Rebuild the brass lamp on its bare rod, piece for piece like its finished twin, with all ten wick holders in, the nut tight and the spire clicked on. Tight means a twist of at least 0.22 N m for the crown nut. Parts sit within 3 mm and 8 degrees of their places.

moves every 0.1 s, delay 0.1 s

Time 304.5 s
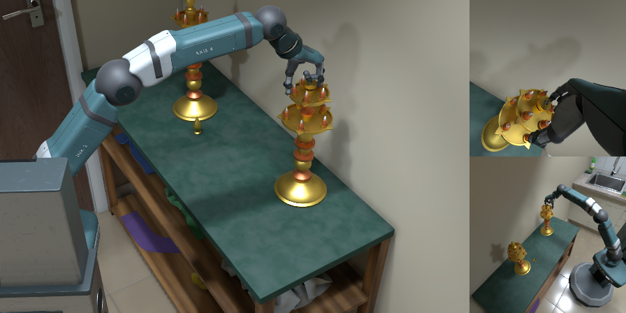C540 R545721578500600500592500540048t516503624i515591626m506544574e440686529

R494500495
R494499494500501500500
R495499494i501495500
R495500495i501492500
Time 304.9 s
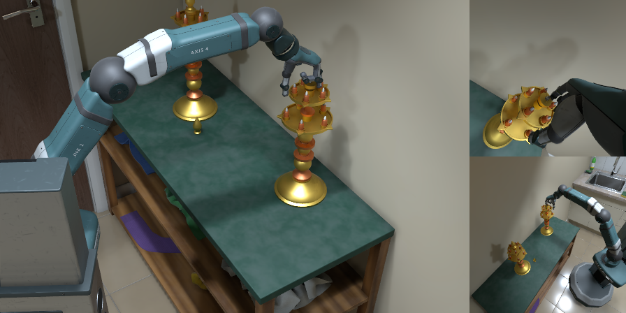C540 R543721577500600500592500539051t516503624i515596625m506544574e438684527

R494499495i501491501
R492499496i501490501
R492499497i502489501
R491499499
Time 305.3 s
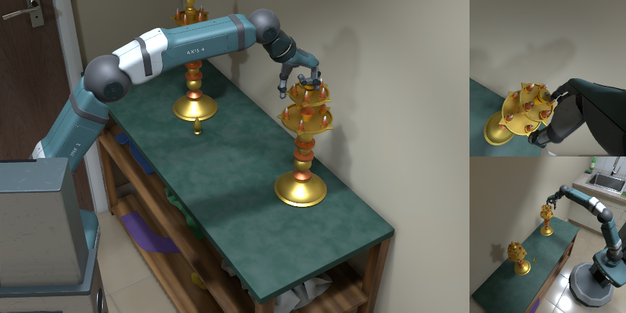C540 R541721574500600500592500539050t515503624i514595624m506544574e435681526

R491500501i503491501
R492500503i503494501
R493500504500499500500i503497501
R493501505i502501501
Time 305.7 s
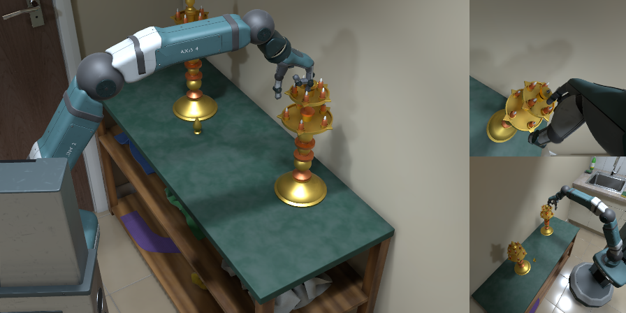C540 R538721574500600500592500539045t516503624i515584625m506544574e432679525

R493500506500498500500i502504501
R494500506i501506501
R496501507500498500500i501507500
R497501507i500507499
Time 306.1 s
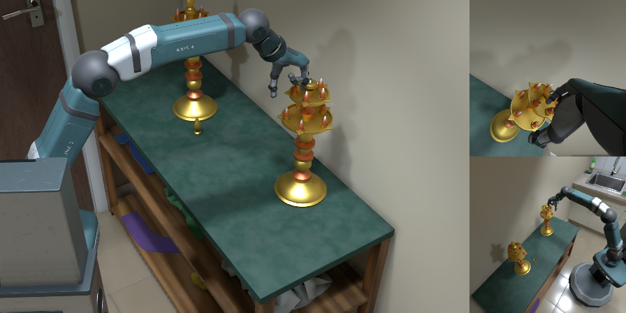C540 R535721575500600500592500540046t516503624i516585627m506544574e430678525

R498500507500498500500i500507499
R499500508i500508499
R501501508i500509499
R502501508500499500500i500510499
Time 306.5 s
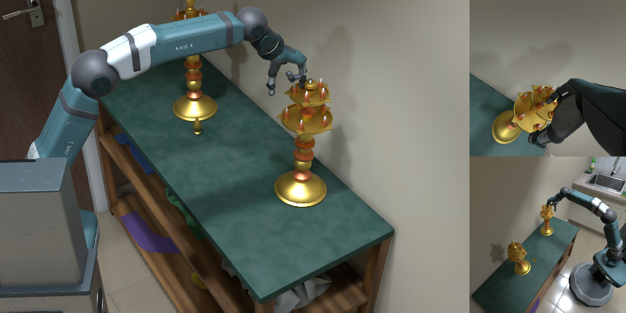C540 R534721578500600500591500542046t515503624i516586626m506544574e430678525

R503501507i499510498
R505501507500499500500i499511498
R506501506i498512498
R507500505i498512498
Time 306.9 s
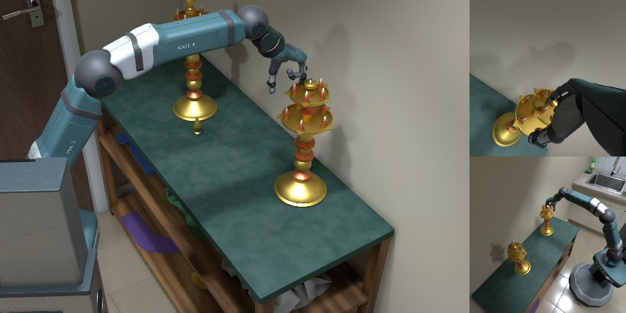C540 R535721581500600500590500543047t515503624i517587625m506544574e431679527

R508500503i497510498
R508500501
R508500500i497504499
R508500499i498501500
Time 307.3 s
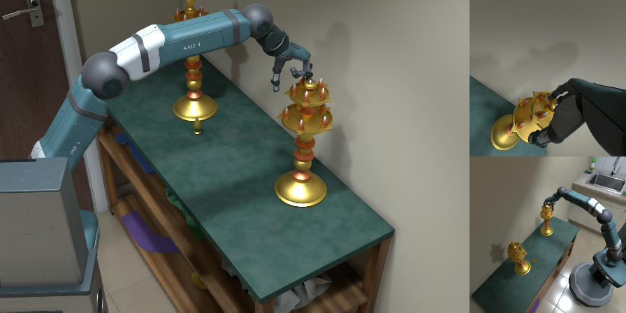C540 R537721582500600500590500543051t515503624i516596624m506544574e434681528

R508500498500501500500i498499500
R507499497i499497501
R506500497i499495501
R506500496500501500500i500494501
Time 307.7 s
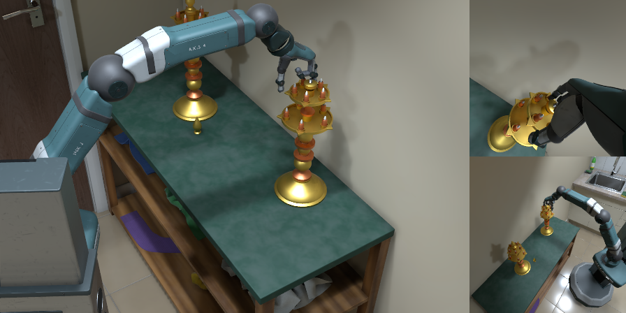C540 R541721582500600500590500543052t515503624i514597624m506544574e437683529

R506500495i500494501
R505500493500502500500i500494501
R504500492i499494501
R502500491i499493501
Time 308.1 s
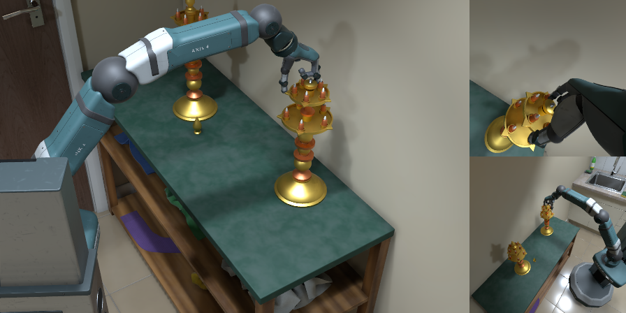C540 R543721581500600500591500542050t515503624i515594625m506544574e438685529

R501500491500502500500i499492501
R500500491i499491501
R499500492i499490501
R497500492i500489501
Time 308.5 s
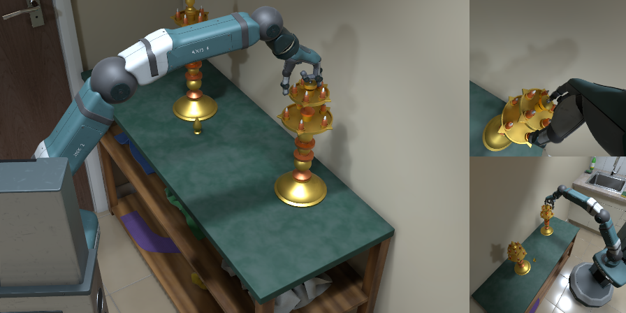C540 R543721578500600500592500540051t516503624i514595625m506544574e438684528

R495500493500501500500i501489501
R494500494i502489501
R493500495i502488501
R493499497
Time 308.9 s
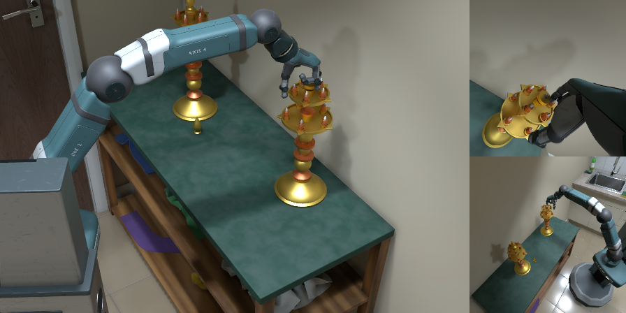C540 R542721575500600500592500539049t516503624i513591625m506544574e436682526

R492499498i503491500
R491500500i503494500
R491500501i503497500
R492500502i502500500
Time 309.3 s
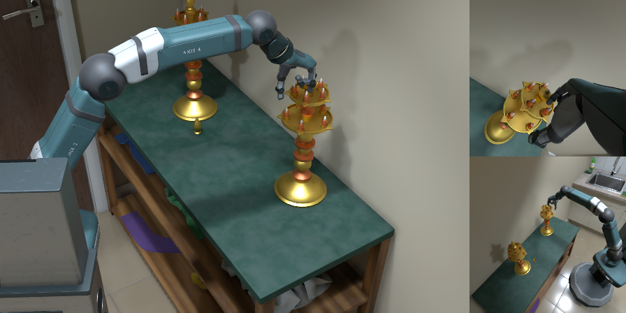C540 R540721574500600500592499539045t516503624i514583625m506544574e433680525

R493501503i502503500
R493500505i502505500
R494500505499498501500i501507500
Ri501508500
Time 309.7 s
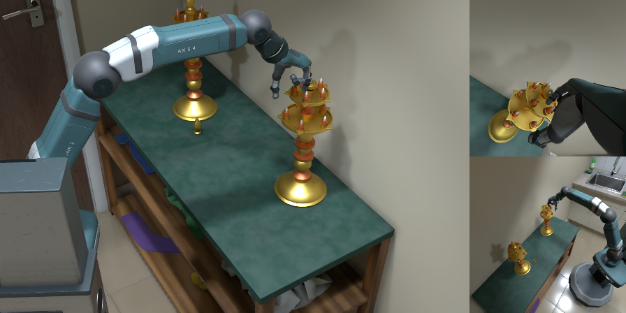C540 R537721575500600501592500539045t516503624i516583625m506544574e431678525

R499501503500499500500i500508500
Ri500509500
R500501503500500500500i500509500
Ri501510499
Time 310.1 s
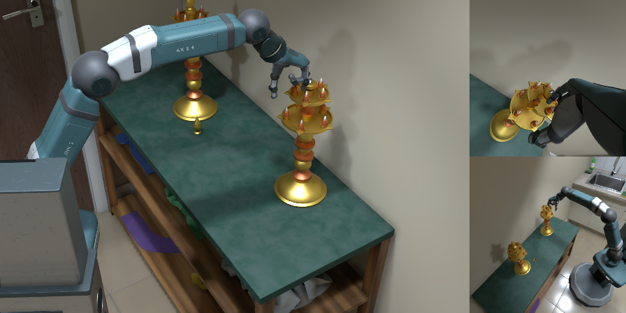C540 R536721575500600500592500540046t516503624i516585626m506544574e430678524

R499501504i501511499
R498501506500499500500
R498501509500498500500i501512498
R499501510
R500501509500498500500i501513498
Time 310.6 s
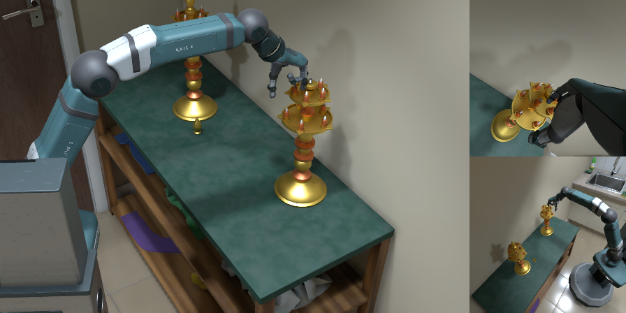C540 R535721575500600500591500540047t516503624i515587626m506544574e430678525

R501501509i500514498
R503501509i500514498
R504501508500499500500i500515498
R506501507i499516497
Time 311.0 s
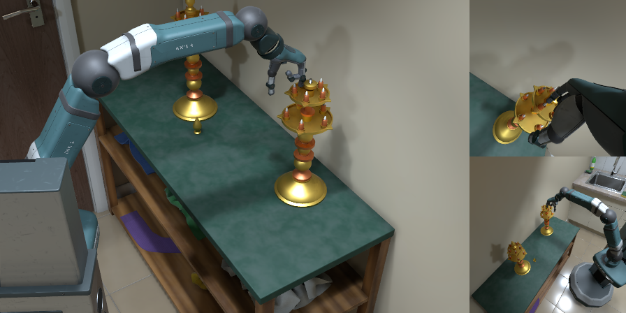C540 R534721579500600500591500542047t515503624i516587626m506544574e430679526

R507501506
R507500504500500500500
R507500502i497505499
R507499501i497501500
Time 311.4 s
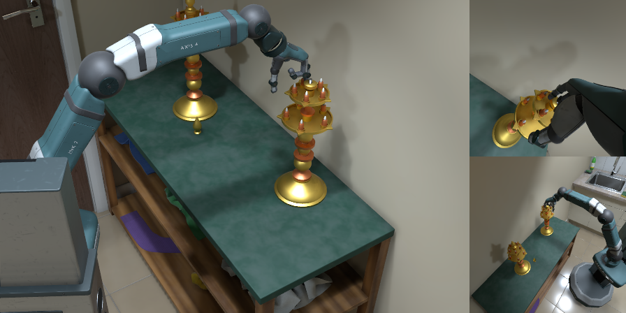C540 R536721582500600500590500544053t515503624i517599624m506544574e433680528

R507500501i497497501
R506500500i498494501
R506500499i499493501
R507500498500501500500i499493501
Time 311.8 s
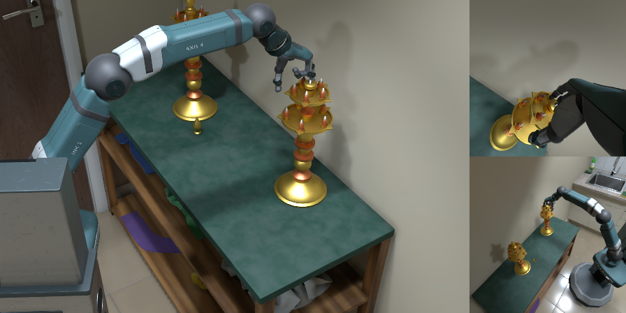C540 R539721582500600500590500543053t515503624i514599624m506544574e436683529

R507500497i499493501
R506500495i499493501
R506500494500502500500
R505501492i499494500
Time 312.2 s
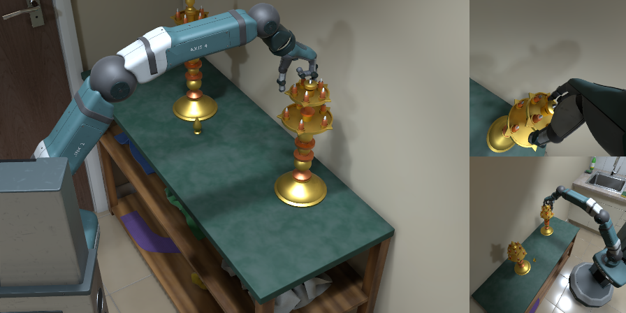C540 R541721582500600500590500543050t516503624i515594625m506544574e438684529

R504501491i499493500
R502500491500502500500
R501500491i499492501
R500500490i499491501
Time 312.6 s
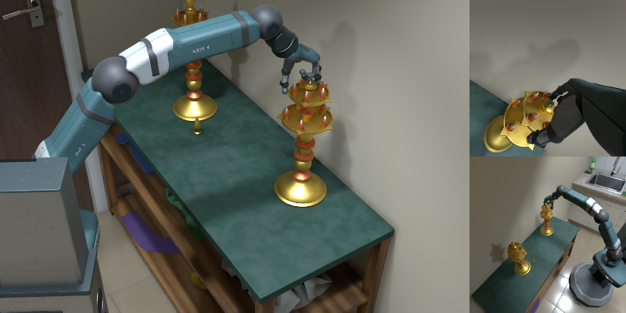C540 R543721581500600500591500542050t516503624i515594625m506544574e438685529

R498500491500501500500i499490501
R497500492i500488501
R496500493500501500500
R494499494i502488501
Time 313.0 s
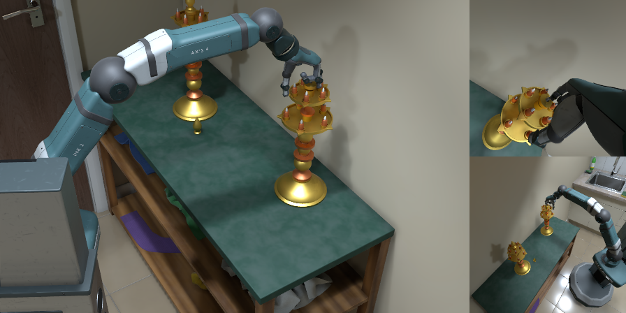C540 R543721577500600500592500540050t516503624i513593625m506544574e437683527

R493499495
R492500497i503490501
R492500498
R491500500i503494501
